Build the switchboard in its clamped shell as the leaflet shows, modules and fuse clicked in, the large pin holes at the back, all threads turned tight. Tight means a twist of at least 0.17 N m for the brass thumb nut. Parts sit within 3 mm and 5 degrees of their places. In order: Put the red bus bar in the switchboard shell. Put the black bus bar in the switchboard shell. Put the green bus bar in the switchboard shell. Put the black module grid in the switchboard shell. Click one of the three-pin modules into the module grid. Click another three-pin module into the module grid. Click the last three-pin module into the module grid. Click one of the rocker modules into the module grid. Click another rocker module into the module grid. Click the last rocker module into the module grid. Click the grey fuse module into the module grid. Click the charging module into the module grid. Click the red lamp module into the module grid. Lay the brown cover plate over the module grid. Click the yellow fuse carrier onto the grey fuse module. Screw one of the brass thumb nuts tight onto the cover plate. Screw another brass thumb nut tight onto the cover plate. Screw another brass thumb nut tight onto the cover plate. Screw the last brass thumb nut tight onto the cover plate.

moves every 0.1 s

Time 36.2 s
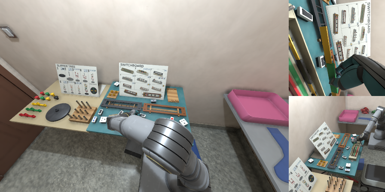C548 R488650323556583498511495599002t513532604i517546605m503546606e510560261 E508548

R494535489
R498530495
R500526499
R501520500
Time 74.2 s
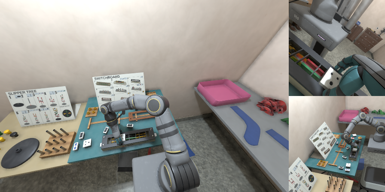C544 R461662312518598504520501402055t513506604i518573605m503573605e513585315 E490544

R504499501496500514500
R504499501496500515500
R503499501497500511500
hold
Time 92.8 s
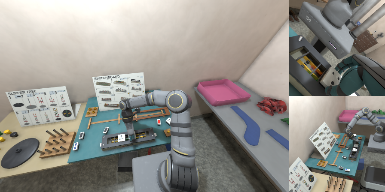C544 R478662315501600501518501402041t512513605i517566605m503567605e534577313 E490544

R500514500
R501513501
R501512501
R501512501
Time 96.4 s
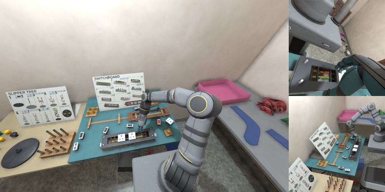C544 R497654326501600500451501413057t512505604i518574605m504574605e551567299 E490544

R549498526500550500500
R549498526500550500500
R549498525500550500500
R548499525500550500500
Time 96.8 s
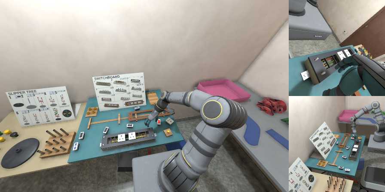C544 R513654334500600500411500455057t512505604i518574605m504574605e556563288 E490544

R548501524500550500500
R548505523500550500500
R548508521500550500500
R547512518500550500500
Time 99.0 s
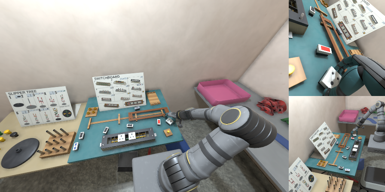C544 R548671349500600500432500573047t513509605i518568605m504569605e567565280 E490544

Rt500504500i500496500m500495500
R500500500500501500500t501513498i500494499m500499499
Rt502527494i499486497m500495498
Rt503536489i499479495m500491497
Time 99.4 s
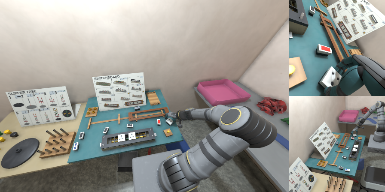C544 R548671349500600500432500573043t513512604i518566605m504567605e567565280 E490544

R500500501t503533490m500489497
R500493501t503535488i500475493m500486496
R500481501t503534489
R498470500500497500500
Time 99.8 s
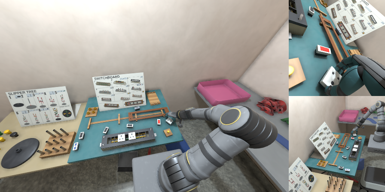C544 R548669349500600500432500574041t512513604i518566605m503567605e565564279 E490544

R495463498500493500500
R489466494500484500500
R482473489500472500500
R474481485500462500500
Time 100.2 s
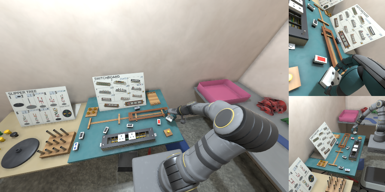C544 R545657347500600500421500562041t512513605i518566605m504566605e557559276 E490544

R471485483500455500500
R468487482499452500500
R468487482499450500500
R467488482499450500500
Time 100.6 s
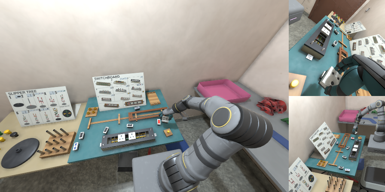C544 R534652341500600500401500512041t512513605i518566605m504566605e556559278 E490544

R466489481500450501500e505507515
R466490481500450501500
R466492481499451500500
R466495481499451500500
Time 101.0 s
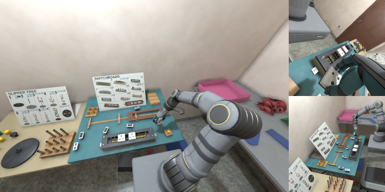C544 R523649334500600500411500454041t512513605i518566605m504566605e557561283 E490544

R465497481500451500500
R464499480500451500500t504535488m500487497
R463502480500451500500
R463504480500451500500
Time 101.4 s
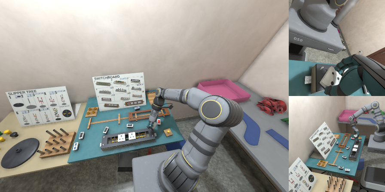C544 R510648327500600500451500413041t512513605i518566605m503566605e554564292 E490544

R464505480499451500500
R466506481499455500500
R471508483500461500500
R478512488500472500500
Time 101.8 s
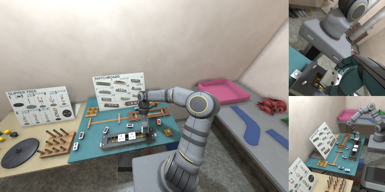C544 R499651320500600500503500400041t512513604i518566605m503566605e548568302 E490544

R487516493500483500500
R494515497500492500500
R498510499
hold
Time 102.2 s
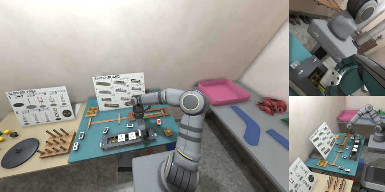C544 R495656319500600500519500402041t512513604i518566605m503566605e545571306 E490544

hold
hold
R502506500
R502513500501501500500
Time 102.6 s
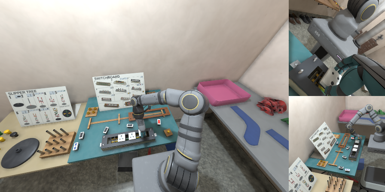C544 R495657319500600500518500402041t512513604i518566605m503566605e545572307 E490544

R502517500
R501517500501501500500
R501515500
R501514500
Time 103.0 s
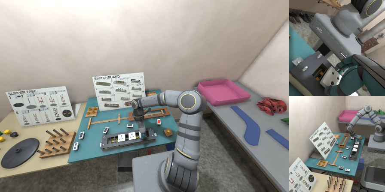C544 R496663319500600501517501402041t512513604i518566605m503566605e544574309 E490544

R500512500
R501512500
hold
R501509501
R501502501
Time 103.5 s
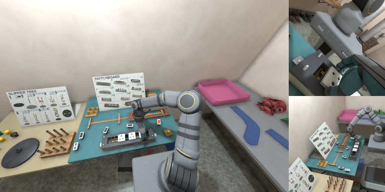C544 R495664319500600501517501402041t512511604i518564605m503565604e544575310 E490544

R501496501
R501495501
hold
hold
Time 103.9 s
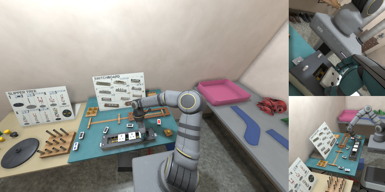C544 R496663318500600501517501402041t512512604i518565605m503565605e545574309 E490544

hold
Rt502519497i499488498m500494499
Rt500499500i500499500m500499500
Ri500501500m500501500
Rt500499500i500501500m500502500
Rt500499500i500502500m500502500
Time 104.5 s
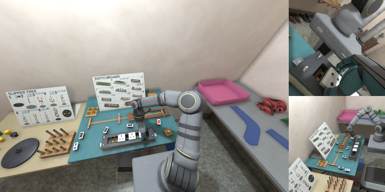C544 R496663318500600501517501402046t512509604i518567605m503568605e544574309 E490544

Rt500498500i500502500m500502500
Rt501493500i500508500m500507500
Rt501496500i500507500m500505500
R500500500i500504500m500503500
Rt500501500i500499500
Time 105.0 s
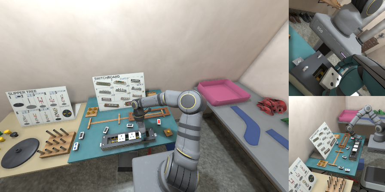C544 R496663318500600501517501402057t513505604i518574605m503573605e544574309 E490544

hold
Ri500499500
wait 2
R500493500500501500500
R498482501500502500500
R490475501500507500500t500499500i500502500m500501500
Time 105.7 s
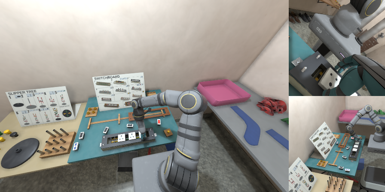C544 R495661318500600501516501401055t513505604i518573605m503573605e545573308 E490544

R479476502500515500500
R466481503500526500500i500501500
R454485504500535500500
R445488504500541500500
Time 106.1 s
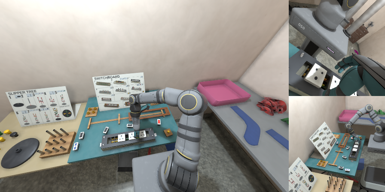C544 R486653319501600501491501400057t513505604i518574605m503574605e542571307 E490544

R440489504499545501500
R438489504499547501500
R437489505500548501500
R437489505500547501500
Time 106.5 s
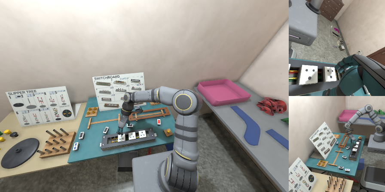C544 R465650320502600500442501419057t513505604i518574605m503574605e537569306 E490544

R437489504500547501500
R437489505501548501500
R437489505501548501500
R437489505501548501500
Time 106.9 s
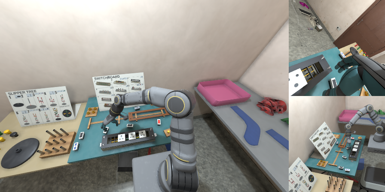C544 R443646322503600499408502462057t513505604i518574605m503574605e528566301 E490544

R437489505501548501500
R437489504501548501500
R437488504501548502500
R437488504502547502500
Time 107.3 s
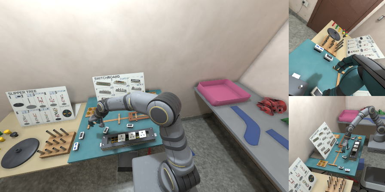C544 R422644323503600498402503517057t513505604i518574605m503574605e512563292 E490544

R437488504502547502500
R439495502502547501500
R444507499503548501500
R452522495504547501500
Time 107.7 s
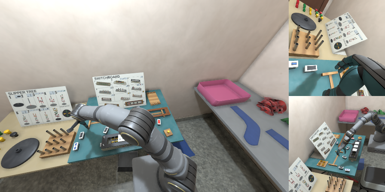C544 R402642324502600496425504566057t513505604i518574605m503574605e491571280 E490544

R461537491504545501500
R470544489504540501500
R477545490503534500500
R485539492502525500500
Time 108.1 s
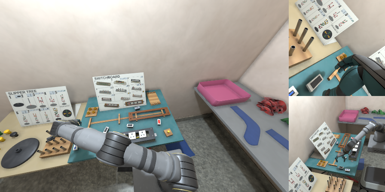C544 R390655320500600499465501594057t513505604i518574605m503574605e474590272 E490544

R491532495501516500500
R497523497
hold
hold
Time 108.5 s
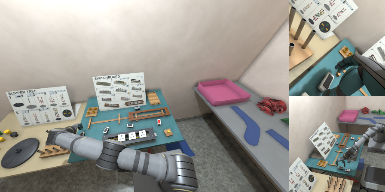C544 R387664319500600500479500598057t513505604i518574605m503574605e470602272 E490544

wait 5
R501500501
hold
hold
R502506502500501501500t500501500i500499500m500499500
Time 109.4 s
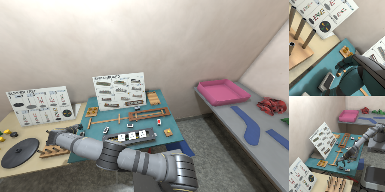C544 R387665319500600500478500598057t513505604i518574605m503574605e470602272 E490544

R502513502500502501500
R502517502
R501515501t500503500i500497500m500497500
R501509501t500508500i500491500m500492500
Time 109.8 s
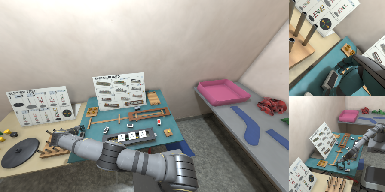C544 R388670319500600500480500598053t513506604i518572605m503572605e469605272 E490544

Rt500512500i500487500m500488500
Rt500512500i500489500m500489500
R501500500t500508499i500496499m500499499
Rt502523496i499489498m500496498
Rt503535490i499481495m500492497
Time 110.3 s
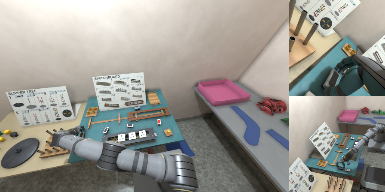C544 R388671319499600500480500598042t513512605i518566605m503567605e469605272 E490544

Rt503534490i499479495m501490497
R501498501t503536489i499476494m501486497
R501488501
R501476501
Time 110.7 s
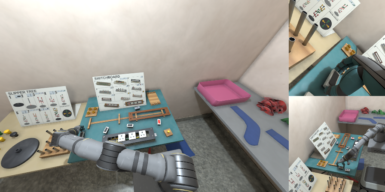C544 R388669319499600500480500598041t513512605i517565605m504566605e469605272 E490544

R504466500500501500500t503536488
R508462499500502500500
R516463498500504500500
R526465498500506500500
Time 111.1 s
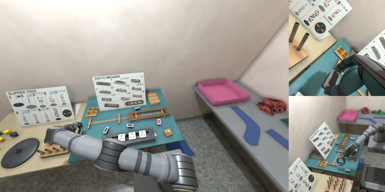C544 R391657319499600500483500599041t513512605i517566605m504566606e471597271 E490544

R541470496500506500500
R555476494500505499500
R566485491
R572494490500500499500
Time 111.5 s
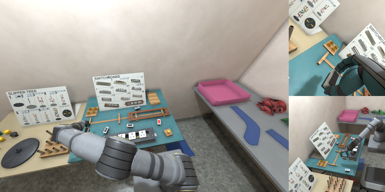C544 R409649317499600500488499599041t513513605i517566605m504566606e481577264 E490544

R574500490500498499500
R575502489500497499500
R574503489499497499500
R573503489499497499500
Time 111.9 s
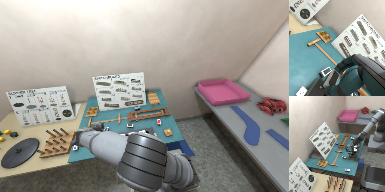C544 R433650313499600500484499599041t513513605i517566605m504566606e498562260 E490544

R566506491499497499500
R556509492500497499500
R538514495
R521516497
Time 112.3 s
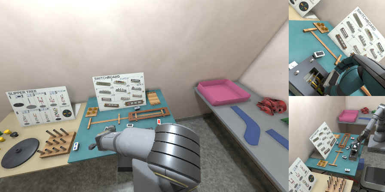C544 R450653311499600500481499598041t513513605i517566605m504566606e513555261 E490544

R509512499
R503506500
hold
R501500501499500500500
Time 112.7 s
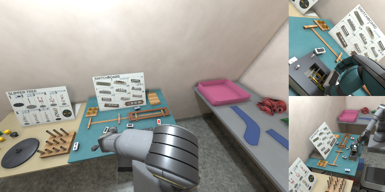C544 R452656310500600500481500598041t513513605i517566605m504566606e512556261 E490544

hold
hold
hold
R501506502499501501500
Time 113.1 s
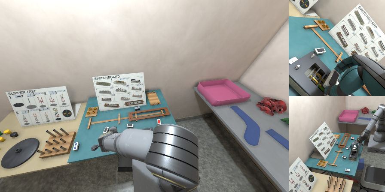C544 R452656310500600500481500598041t513513605i517566605m504566606e512556261 E490544

R501513503499501502500
R501518503
R501517502499500501500
R501515501
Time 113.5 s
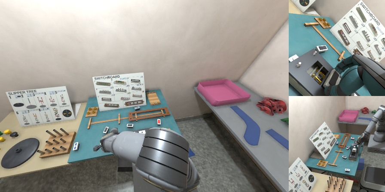C544 R452661311498600499482501598041t513513605i517566605m504566606e508557260 E490544

R501514500
R500514500
R500514500
R500511501
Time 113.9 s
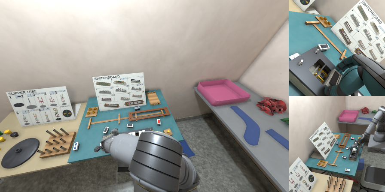C544 R451664311498600499482501598041t513512605i517565605m504566605e504559259 E490544

R501509500
R501503500
R501496500
R501495500
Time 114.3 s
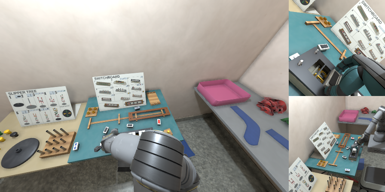C544 R452663311498600498482501598041t513512605i517565605m504566605e505558259 E490544

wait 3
Rt502528493i500482496m500490497
Rt501510499i500494499m500496499
Rt500499500i500501500m500501500
Rt500499500i500501500m500501500
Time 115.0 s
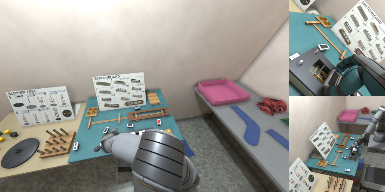C544 R452663311498600498482501598045t513511605i517567605m503567606e506558259 E490544

Rt500499500i500502500m500502500
Rt500498500i500502500m500502500
Rt500494499i500505500m500505500
Rt500494500i500507500m500506500
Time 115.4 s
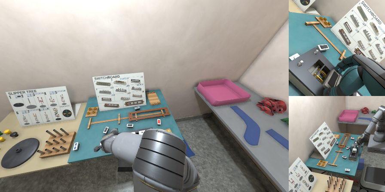C544 R452663311498600498482501598052t513507604i517571605m503571606e506558259 E490544

Rt500496500i500504500m500504500
Rt500499500i501500500m500501500
Rt500501500
hold
Rt500501500
hold
R500498501
R499489502500501501500
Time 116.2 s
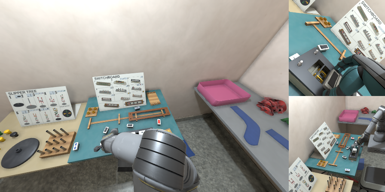C544 R452662311498600498482501598055t512506604i518572605m503573606e507558259 E490544

R496480505500502500500t500499500i500502500m500501499
R489478511500506500500
R479481518500509499500m500501500
R467488527501515499500
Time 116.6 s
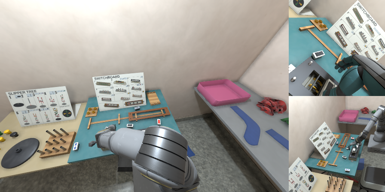C544 R447656315498600499489501599057t512505604i518574605m503574605e507557261 E490544

R458495533501518499500
R455501536501520499500
R457507534500519499500
R467516526500515500500
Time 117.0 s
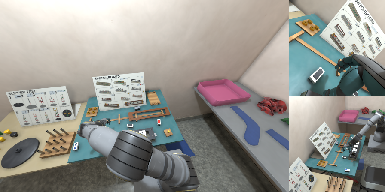C544 R432656326500600499512500599057t512505604i518574605m503574605e491567264 E490544

R478523517500510500500
R489524510
R495521504
R499513502
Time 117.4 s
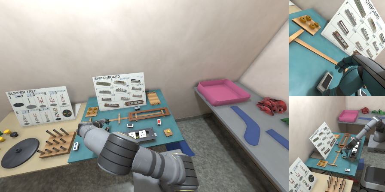C544 R428664329501600499519500598057t512505604i518574605m503574605e482576266 E490544

hold
hold
hold
hold
R501507501t500501500i500499500m500499500
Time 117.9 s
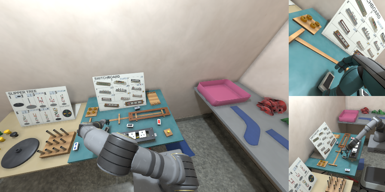C544 R428665329500600500518500598057t512505604i518574605m503574605e482577266 E490544

R501514501501501501500
R501517501
R501514501t500503500i500497500m500497500
R501509501t500508500i500492500m500492500
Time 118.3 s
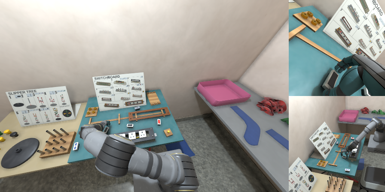C544 R428670329499600501519499598054t513507604i518572605m503572606e480579266 E490544

Rt500512500i500488500m500488500
Rt500512500i500488500m500488500
Rt501508499i500496499m500498499
Rt502522496i499489498m500496498
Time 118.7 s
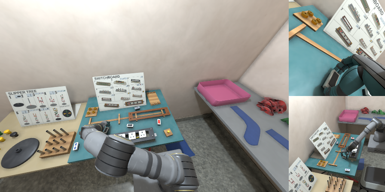C544 R428671330499600501519499598043t513510605i518566605m503566606e479580266 E490544

Rt503535489i499481495m501492496
Rt503535489i499479495m501490497
R501498500t503535489i499476494m501486497
R501487500m500486497
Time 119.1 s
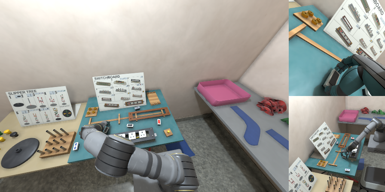C544 R428671329499600501519500598041t513513604i517566605m504567605e480580266 E490544

R501474501
R501463501t503535488i500476494
R501459501500499500500
R500458502500494500500
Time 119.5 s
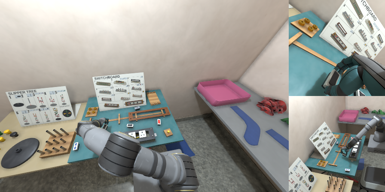C544 R428659329499600501518499598041t513513605i518566605m503566605e483575266 E490544

R499460504500487500500
R498467508499475499500
R497475510499464499500
R496481512500456500500
